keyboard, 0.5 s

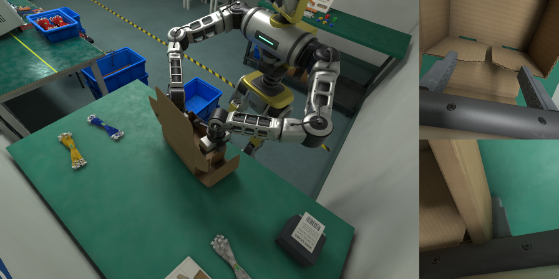R -86 769 647, -1 100 -1, -62 0 78, 10. L 72 687 448, -1 100 0, 78 1 62, 84. Base. Camera 787, 7 79 61, 100 -9 0

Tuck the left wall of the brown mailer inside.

R> a1 r19 x1 L> d33 r70 s15 q27 j6 x9
